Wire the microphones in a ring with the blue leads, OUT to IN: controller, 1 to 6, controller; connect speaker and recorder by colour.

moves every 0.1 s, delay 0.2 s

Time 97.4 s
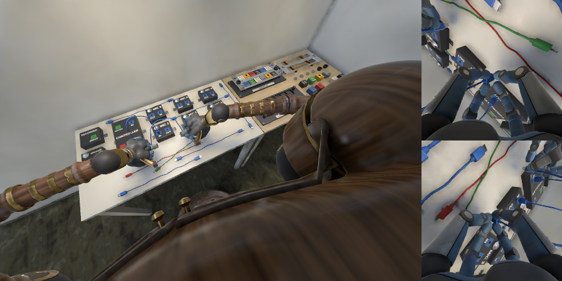C561 R461674357434574510460454579011t500487677i518496678m496518678r488500676e612611352 L417674333512581558539550423021t500520677i520502677m498479677r483500676e333594225

R489508503 L502510509e506515498
R495505502 L503507505501500499500e503508503
hold
hold
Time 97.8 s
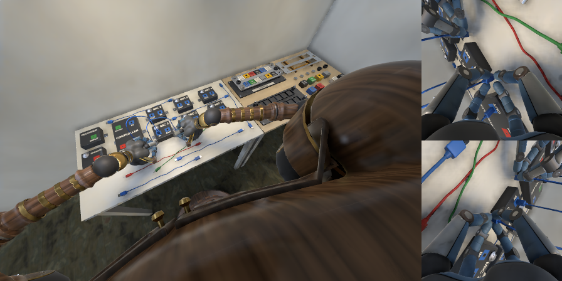C561 R452679359432572512464453581011t500487677i518496678m496518678r488500676e604620352 L417679340521572566552549430021t500520677i520502677m498479677r483500676e336605215

hold
R500500499
hold
hold
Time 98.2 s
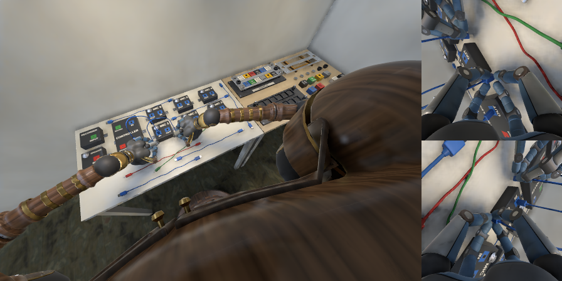C561 R452679359432572512465453581011t500487677i518496678m496518678r488500676e604620352 L417680340521572566552549430021t500520677i520502677m498479677r483500676e337606216

R501499499 L501500500
R502499499
L501499500
hold
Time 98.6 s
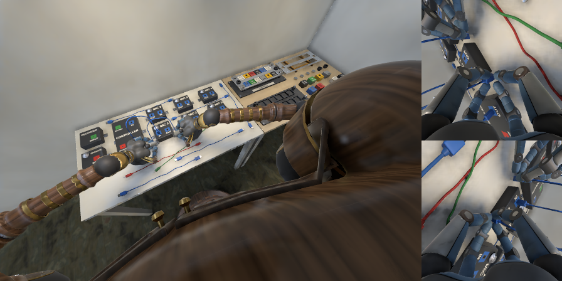C561 R452679359432572512465453581011t500487677i518496678m496518678r488500676e604621352 L417680340521572566552549430021t500520677i520502677m498479677r483500676e337606216

hold
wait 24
R497503500502504500500i494504497m504494497 L502502502501499500500t500501500i498498499m502502499r499500500
R494505500504507500500t500499500i495504498m504495498r500500501 L503505505502498500500r498500500
R494504499503506499500t500498501i497504499m504497499r498500501 L503505506502498500500t500501501i499498500m502501500r498500501
